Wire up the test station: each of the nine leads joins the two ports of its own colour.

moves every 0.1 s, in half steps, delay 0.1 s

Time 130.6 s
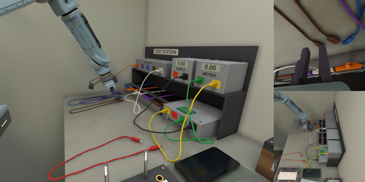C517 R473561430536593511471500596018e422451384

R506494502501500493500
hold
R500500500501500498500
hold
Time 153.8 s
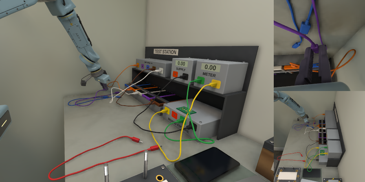C517 R456557452530591529430500571011e420452385

R511488486500504500500
R524472468500508500500e514474470
R538452448500512500500
R551438435500516500500
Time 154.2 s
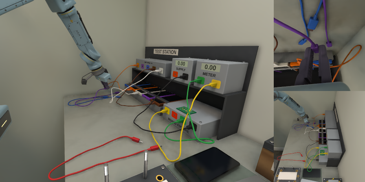C517 R459554447531591528433500574011e422449382

R557434428502518501500
R559442425502518501500
R566460423499516502500
R572478422499516502500
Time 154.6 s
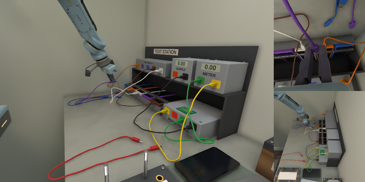C517 R470542433534591525441499581011e426438369

R579498420500516500500
R584514424500516500500
R587532442500512500500
R589544464500510500500
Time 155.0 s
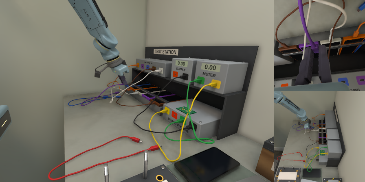C517 R489541415536591520452499588011e434437359

R582556492
R564560517
R536552519
R512538507
